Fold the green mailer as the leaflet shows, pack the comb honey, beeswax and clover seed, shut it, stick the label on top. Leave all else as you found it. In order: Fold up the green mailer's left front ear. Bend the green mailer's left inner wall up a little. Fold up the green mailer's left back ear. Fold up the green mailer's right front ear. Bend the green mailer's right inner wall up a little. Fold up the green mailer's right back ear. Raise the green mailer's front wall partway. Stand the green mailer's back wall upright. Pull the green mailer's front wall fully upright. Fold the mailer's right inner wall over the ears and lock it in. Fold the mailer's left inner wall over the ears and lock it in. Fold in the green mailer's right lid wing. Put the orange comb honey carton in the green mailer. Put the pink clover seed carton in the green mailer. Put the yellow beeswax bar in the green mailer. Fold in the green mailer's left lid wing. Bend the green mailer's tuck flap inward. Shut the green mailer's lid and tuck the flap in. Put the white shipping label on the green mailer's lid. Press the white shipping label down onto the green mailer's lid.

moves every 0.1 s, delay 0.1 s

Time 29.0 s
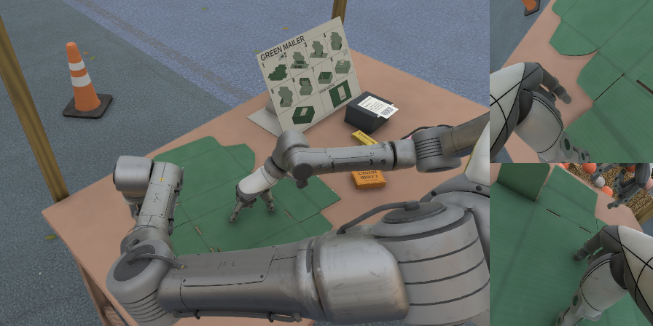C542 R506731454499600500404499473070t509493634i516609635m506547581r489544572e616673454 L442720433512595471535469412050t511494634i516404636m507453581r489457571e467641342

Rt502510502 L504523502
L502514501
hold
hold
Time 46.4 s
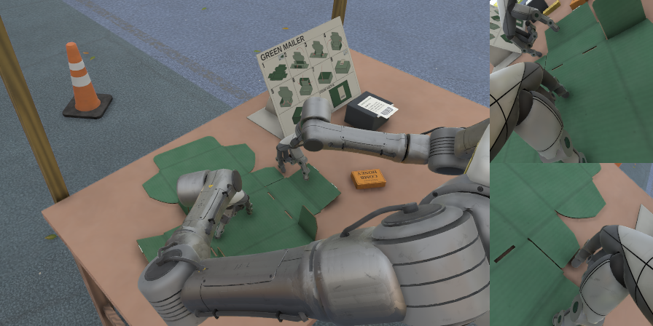C542 R537727492520595477437530571049t511506634i516595635m506547580r489543572e625674455 L494731447500600501433501426071t509509633i516391635m507453581r489457571e475652348

R500502499494500509500
R502502501492499511500i503503500 Lt501489503
R502502501491499512500e516501501
R502502501492499512500i504503501
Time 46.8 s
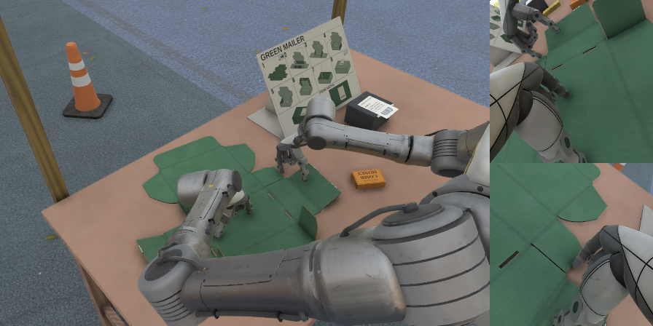C542 R536728492511595472434528570049t511506634i514595635m506547580r489543572e628676454 L494731447500600501433501426071t509509633i516391635m507453581r489457571e475652348

R502501500492499512500
R500497499494499509500i505504501
R497492497496499505500i505504500
R493486496
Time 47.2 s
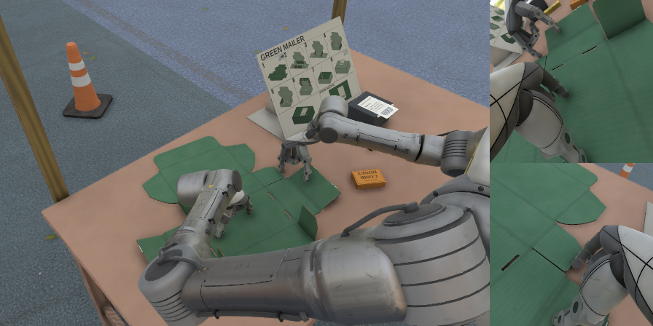C542 R537728492497593463430524567049t511506634i514595636m506547580r489543572e635676453 L494731447500600501433501426070t509508634i516391635m507453581r489457571e475652347

R491481494i506504500
R488478492
R484476489i507505500
R480478486i507506500
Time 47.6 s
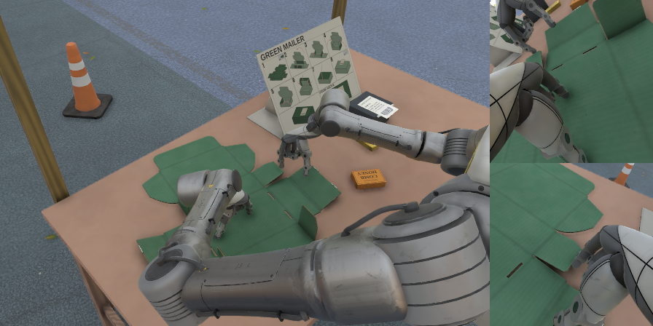C542 R536721492495593462431524568049t511506634i514594636m506547580r489543572e634675454 L494731447500600501433501426070t509508634i516391635m507453581r489457571e475652347

R478481485
R475486483i505506500
R473490483i503503500 Li501513503
R471495482500499498500
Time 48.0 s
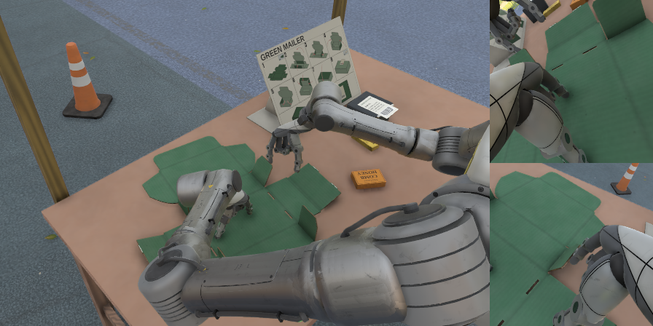C542 R527713486495592462430524567051t511506634i521599636m506547580r489543572e628675455 L494731447500600501433501426070t509508634i516391635m507453581r489457571e475652347

R471502482502499496500i501500500
R473512483505500493500i499499500
R476521484507500490500i499499500
R479524487507500490500i498498500 L500511497
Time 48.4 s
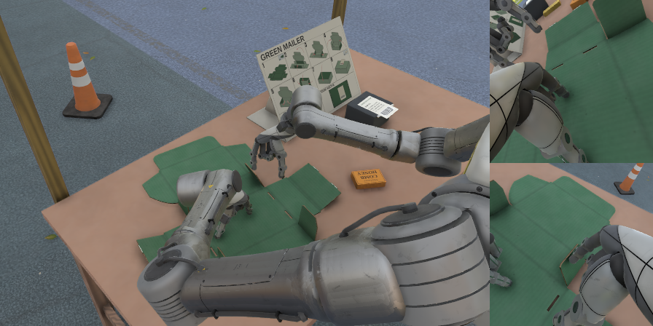C542 R516714479501593464431526567051t511506634i522599636m506547580r489543572e616674453 L494731447500600501433501426070t509508634i517391635m507453581r489457571e475652347

R482522489506500491500i498498500
R488520492504500494500i498498500 Li500513503
R492516495502500497500i498498500
R496510498i497498500 Lt501491502
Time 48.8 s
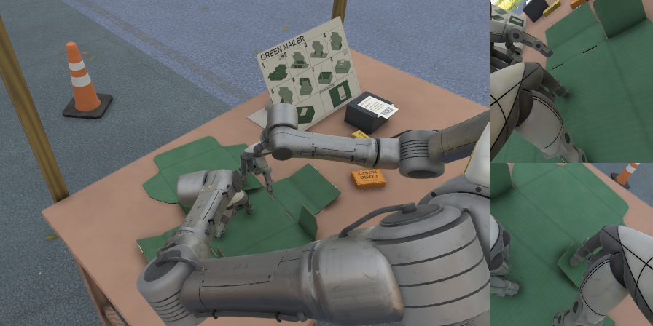C542 R509723475513595472434529569050t511506634i519597636m506547580r489543572e605673450 L494731447500600501433501426070t509508634i517391635m507453581r489457571e475652347

R499504500i497499500
Lt501492501i500512502
hold
R502500501i498501499
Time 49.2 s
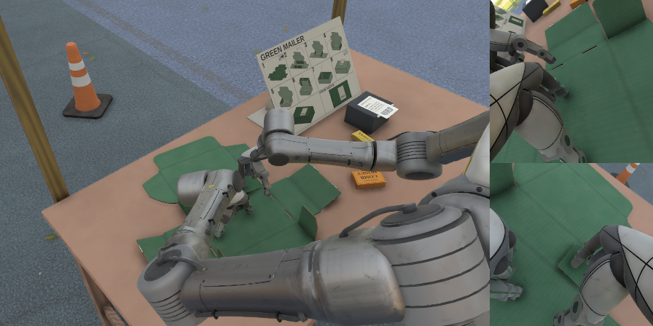C542 R508725474513595473434529570049t511506634i516595636m506547580r489543572e604673449 L494731447500600501433500426070t509508634i516391635m507453581r489457571e475652348

R506485503498500501500 L500514497t501492502
R509467506498500502500 L500516497
R513458509498500502500i500501500 Li500513503
R516460510498500502500i501496501e514493516 Lt501491503
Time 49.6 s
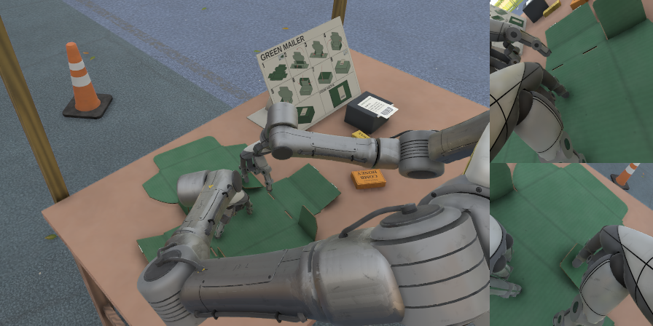C542 R509718475511595472434528569049t511506634i514596635m506547580r489543572e606673451 L494731447500600501433501426071t509509633i516391635m507453581r489457571e475652348

R520464512498499501500t501504500i502492501
R521470510499497500500t501507500i501489501
R519483499500491500500t502510500i501489500 Lt501491502
R515495487501486500500t501510500i500489500 Lt501490502
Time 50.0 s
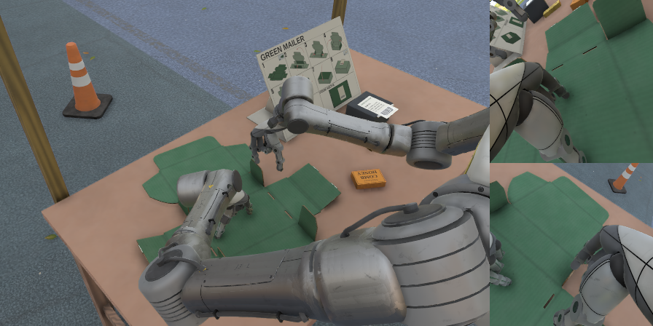C542 R517703479510595471432528568043t512509634i516588636m506547580r489543572e613670456 L494731447500600501433501426070t509509633i516392635m507453581r489457571e475652348

R513501481502483500500t501509500i500489500
R511503480502482500500t501508500i500494500
R512503480502482499500t501507500i500494500
R512502480502482499500t501508500i500495500
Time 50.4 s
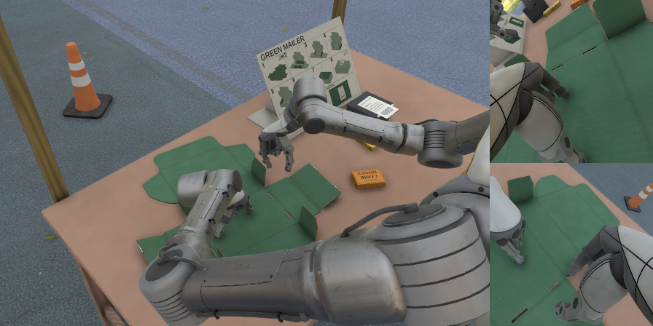C542 R523703472515596477418525552025t514520634i516576636m506547580r489543572e620671457 L494731447500600501433501426071t509509633i516392635m507453581r489457571e475652348

R512503480501483500500t500500499i500495499r500500499
R512503480501483500500t500508498i501488497m500500498r500500498
R512503480501482500500t500501500i500499500m500499500r500500499 Lt501489503
R512503480502482500500t500502501m500500501
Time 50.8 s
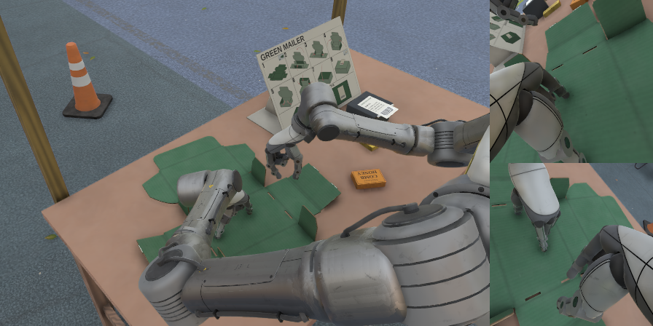C542 R528703464520597484408524531016t515526633i517569635m507547580r489544571e626672458 L494731447500600501433501426071t509509633i516392635m507453581r489457571e475652348

R512503480502483500500t499498501i499504501m500500501r500500501 Lt501488503
R512502480502483500500t501508499i501493498m500500498r500500499
R512503480501483500500t500502500i499501500m500500499r500500501
R512503479501483499500m500500501
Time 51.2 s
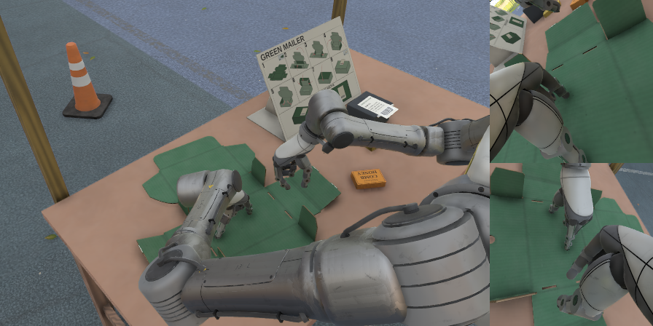C542 R534704456523597494403523508013t515528634i517569635m507547580r489543571e631671459 L494731447500600501433501426070t509508634i516391635m507453581r489457571e475652348

R513503480502483499500r500500501
R513503480502482500500i500502500m500500501
R512505481501483500500
R510507483501485500500
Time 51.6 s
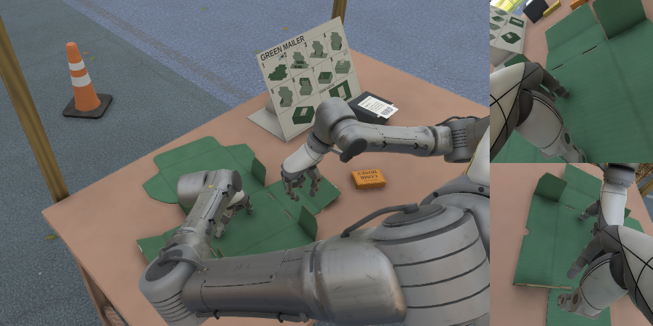C542 R539706447524597503404524484013t515530634i516571635m507547581r489543571e635670461 L494731447500600501433501426070t509508634i516391635m507453581r489457571e475652348

R507513488501490500500
R504519493500495500500t501502500i500499500
R501523498500498500500t501505500i500496500
R500523500t501505500
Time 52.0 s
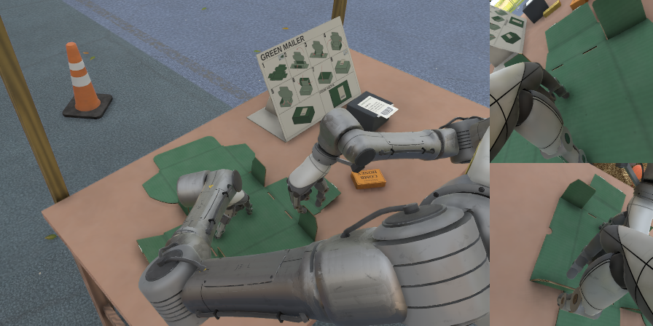C542 R542711442523597508408524469013t515530634i517571635m507547581r489543571e638671460 L494731447500600501433501426070t509508634i516391635m507453581r489457571e475652348

R500515501t501504500i500496500
Rt500504500i500496500
Rt500504500i500496500
R499500500t500504500i500496500
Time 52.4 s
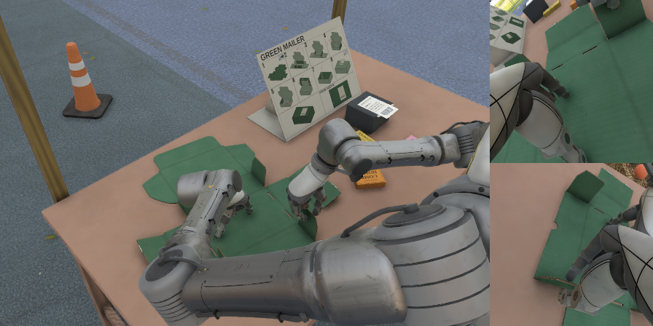C542 R543717442523597508408524469005t516535634i517566635m507547580r489543571e639672458 L494731447500600501433501426070t509508634i516391635m507453581r489457571e475652348

Rt501504500i501495500
Rt501504500i501495500
Rt501504500i501495500
Rt500504500i500495500
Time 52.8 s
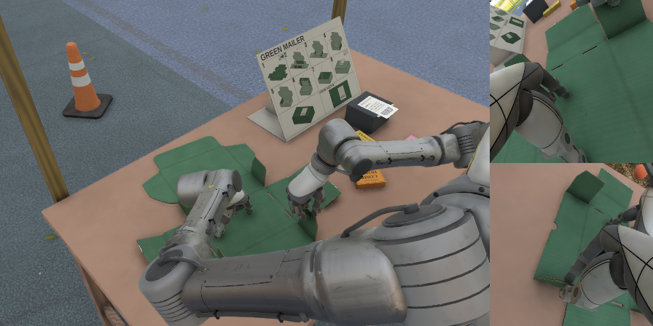C542 R543717442522597508408524469000t517540634i518561636m507547580r489543571e639672458 L494731447500600501433501426070t509508634i516391635m507453581r489457571e475652348

Rt500504499i500496499
Rt501512496i502488495m500500497r500500497
Rt502520491i504481490
Rt502522491i504479490m500500496r500500497 Lt502490502
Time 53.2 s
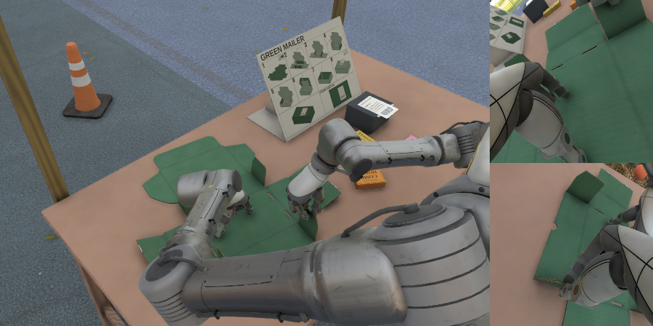C542 R542717442522597508408524469000t517542635i518559636m507547580r489544571e639672458 L494731447500600501433501426070t509508634i516391635m507453581r489457571e475652348

Rt502521491i503478490m500500497r500500497
Rt502520492m500500497r500500497 Lt501491502
R499499502t502520492i503478490m500500497r500500497
R493497507t502520492m500500497r500501497
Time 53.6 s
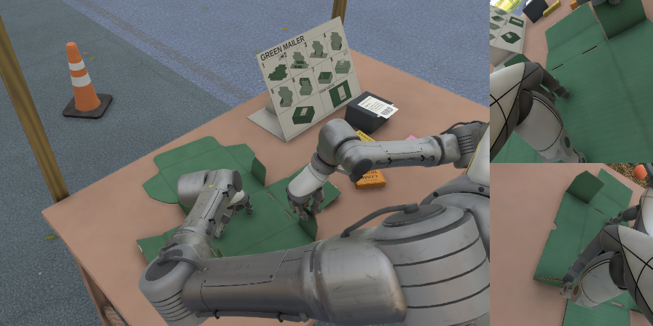C542 R542717442522597508408524469000t517544634i519558635m507547575r489544567e639672458 L494731447500600501433501426071t509509633i516391635m507453581r489457571e475652348

R487495513t502521491m500500497r500501497
R484495519500500499500t502521491m500500497r500501497
R484496523t502522491i504480491m500500497r500501497 Lt501490502
R485499525t503522491m500500497 Li501513502
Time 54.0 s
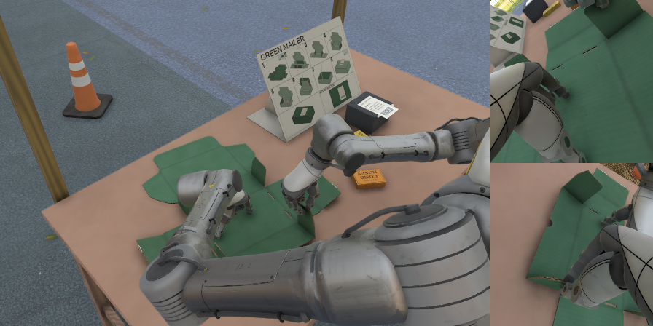C542 R539715446523597508408524469000t517543634i518556635m507547572r489545563e635671460 L494731447500600501433501426071t509509633i516392635m507453581r489457571e475652348

R485501525t503522491m500501497r500501498
R486503524t502522491r500501499
R486506524t503523491m500501499 Lt501489503
R488510521t503523491
